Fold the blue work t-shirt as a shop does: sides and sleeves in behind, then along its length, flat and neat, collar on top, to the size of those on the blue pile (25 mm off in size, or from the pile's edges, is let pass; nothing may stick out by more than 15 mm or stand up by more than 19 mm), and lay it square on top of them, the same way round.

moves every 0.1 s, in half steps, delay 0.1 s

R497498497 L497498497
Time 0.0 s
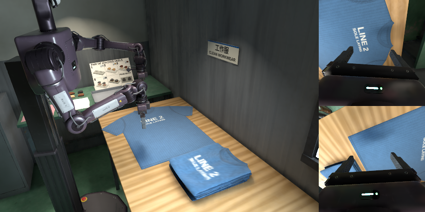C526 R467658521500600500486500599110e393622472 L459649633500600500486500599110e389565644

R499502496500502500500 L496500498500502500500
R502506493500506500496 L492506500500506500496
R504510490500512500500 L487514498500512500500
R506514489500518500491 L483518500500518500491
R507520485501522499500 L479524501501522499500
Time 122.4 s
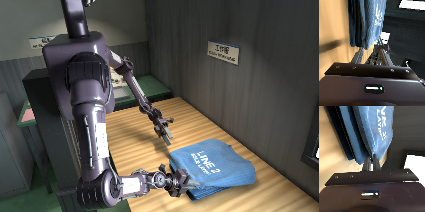C526 R530690433580551533547414519006e453609355 L504681505538526411514403478050e439593566

L509510492485502487500
L506508494487502490500
L504506496490502493500
L502504496494500494500
L500502497497500497500
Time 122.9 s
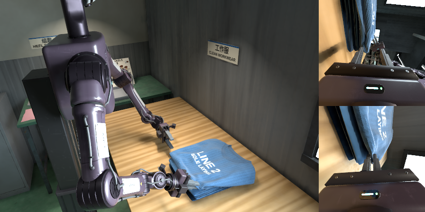C526 R530690433580551533547414519006e453609355 L506684503538510408504401491050e438604556

hold
hold
hold
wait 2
L499498496
hold
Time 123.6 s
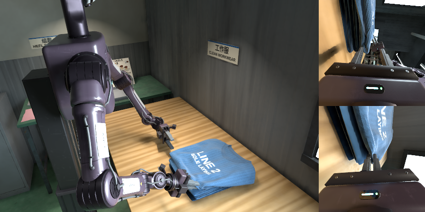C526 R530690433580551533547414519006e453609355 L506684503538509408503400492050e438604556

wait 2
L497498497
L499498493
L497498489
L499498484
L500498483
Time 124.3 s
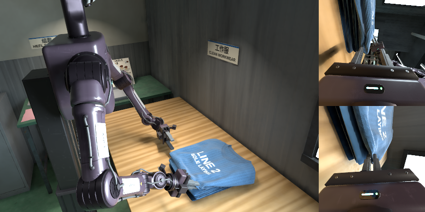C526 R530690433580551533547414519006e453609355 L506684501538509408504400492050e438604556

L500498480
L500498480
L500498480
L502498482
L502498482
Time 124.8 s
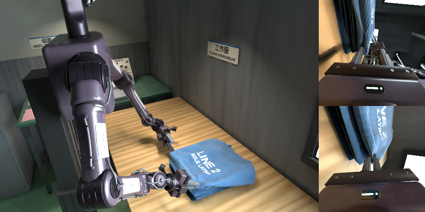C526 R530690433580551533547414519006e453609355 L507684496538509408503400492050e440604555

L502498482
L503498483
L506498483500498500500
L506498483
L505498485
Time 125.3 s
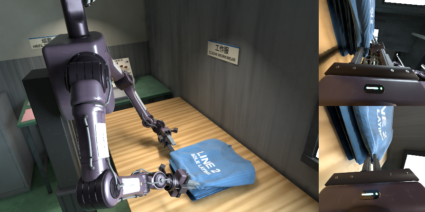C526 R530690433580551533547414519006e453609355 L508684491538509408504400492050e441604554

L506498486
L505498487
L503498492
hold
hold
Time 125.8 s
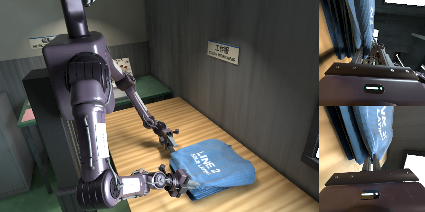C526 R530690433580551533547414519006e453609355 L510684488538509408504400492050e442605553

hold
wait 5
L497496500
L497494500499500499500
L499492499
L499492499
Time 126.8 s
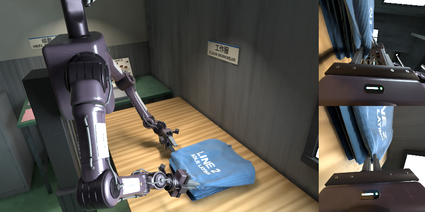C526 R530690433580551533547414519006e453609355 L510683489538508408503400492050e441605553

L499492501
L497492500499502499500
L497490500
L497490500
L497492500
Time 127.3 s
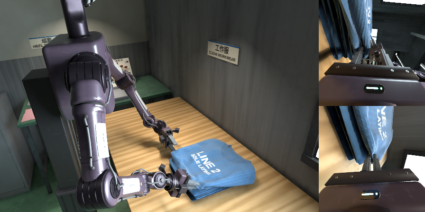C526 R530690433580551533547414519006e453609355 L510681489538507408502400493050e441603555

L497494500
L497496500497500500500
hold
L499500499500500500500
L500498500
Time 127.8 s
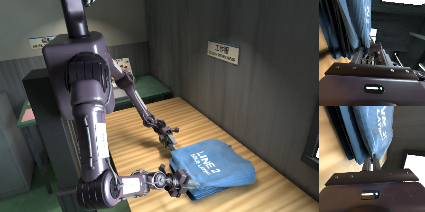C526 R530690433580551533547414519006e453609355 L510680489538506408503400494050e441603555

hold
hold
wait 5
L497496500
L497494500499500499500
L499490501
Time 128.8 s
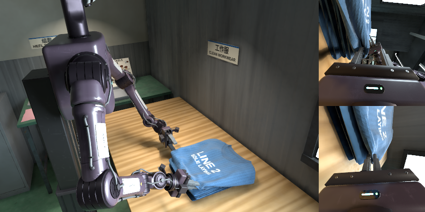C526 R530690433580551533547414519006e453609355 L510680489538506408502400494050e441603555

L499488501496500498500
L499486501
L497488500497500500500
L499486501497500497500
L499486501497500497500
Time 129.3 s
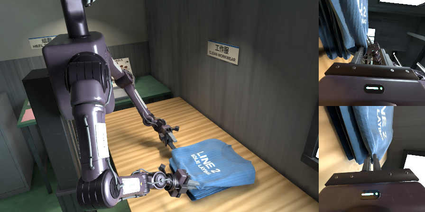C526 R530690433580551533547414519006e453609355 L510677490538503407501400497050e440603556

L499488501496500498500
L500488503
L499490501499500499500
L499490501499500499500
hold
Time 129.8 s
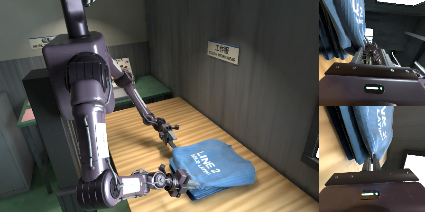C526 R530690433580551533547414519006e453609355 L510674490538500407500400500050e440602557

hold
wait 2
L499502499
L499506499
L499510496501500501500
L499512496
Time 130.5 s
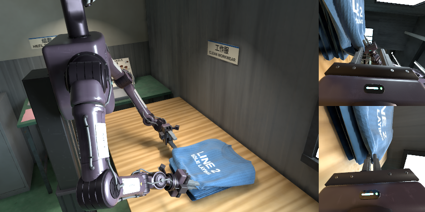C526 R530690433580551533547414519006e453609355 L510675490538501407500400499050e440603556

L500514494503498500500
L502514493504498502500
L500514492504500502500
L500512492
L503510489503500500500
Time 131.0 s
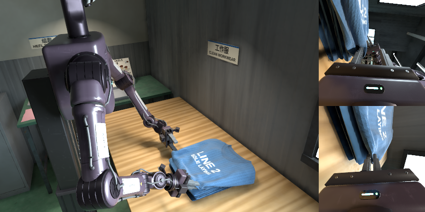C526 R530690433580551533547414519006e453609355 L511679488538503408501400497050e441605554

L503510486
L503508486501500501500
L503506486501500501500
L505504485
L505502485
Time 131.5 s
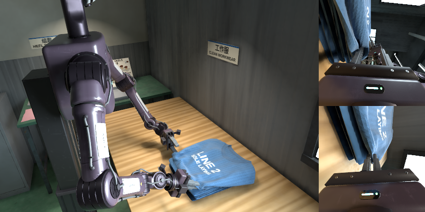C526 R530690433580551533547414519006e453609355 L512682484538505408502400495050e443606551

L505502487
L505500487
L502500487
L500498492
L499498496
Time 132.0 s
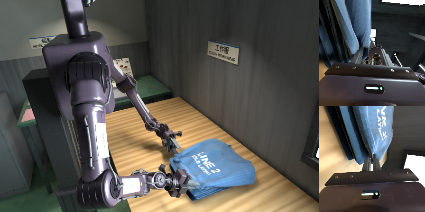C526 R530690433580551533547414519006e453609355 L514682481538505408502400495050e444607549

hold
hold
L497498503
L496498507
L493498510
L491498514
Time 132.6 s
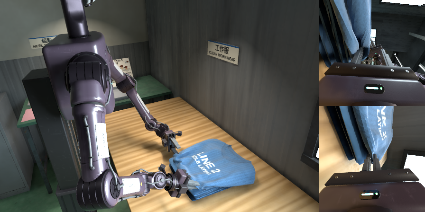C526 R530690433580551533547414519006e453609355 L513682483538505408502400495050e443607550

L490496518
L490496521
L490498524
L488498522
L488498522
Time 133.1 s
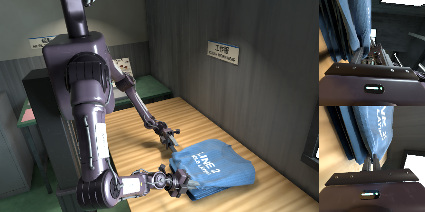C526 R530690433580551533547414519006e453609355 L511682488538505408502400495050e442606552

L488500522501500501500
L488502522
L488502520
L488502522
L490502524503500500500
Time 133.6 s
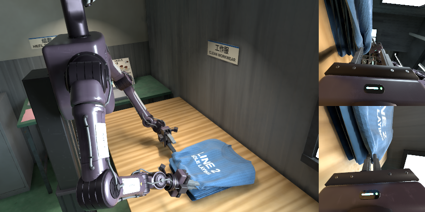C526 R530690433580551533547414519006e453609355 L508682495538506408503400495050e439605555

L491502522
L492500521
L491500522501500501500
L491500522
L494500520
